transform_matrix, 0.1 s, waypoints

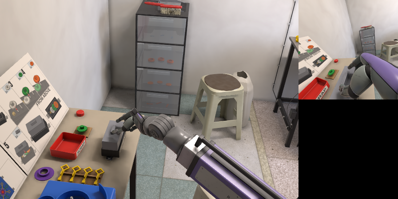R 687 -284 100, 81 10 -58, 15 -99 4, 29, tips 15 15 122, 15 82 123, 6 36 86, -9 32 78, -18 32 70. Base. Camera 316 646 827, 22 -82 -52, -96 -28 3
matrix: 0.566 0.153 0.810 0.687 0.124 -0.987 0.099 -0.284 0.815 0.044 -0.578 0.100; gripper: 0.029; thumb: 0.015 0.015 0.122; index: 0.015 0.082 0.123; middle: 0.006 0.036 0.086; ring: -0.009 0.032 0.078; little: -0.018 0.032 0.070
base: 0.000 0.000 0.000

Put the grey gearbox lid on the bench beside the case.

matrix: 0.570 0.144 0.809 0.695 0.126 -0.988 0.088 -0.282 0.812 0.052 -0.582 0.088; gripper: 0.031; thumb: 0.015 0.014 0.122; index: 0.014 0.083 0.123; ring: -0.009 0.031 0.077; little: -0.018 0.033 0.071
